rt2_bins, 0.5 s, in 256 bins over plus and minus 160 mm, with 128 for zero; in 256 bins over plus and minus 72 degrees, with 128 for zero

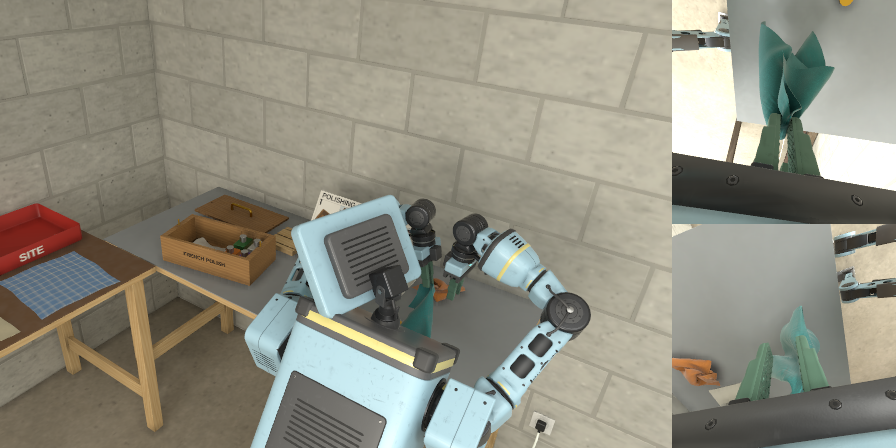R 430 -68 273, 1 6 -100, -100 8 -1, 26. L 437 13 271, -3 -26 -97, 100 -8 0, 10. Base. Camera -804 -409 1137, 75 45 -48, 54 -84 6

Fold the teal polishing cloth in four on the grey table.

0 129 112 127 130 128 131 154 128 128 128 128 128 128 237 128 128 128
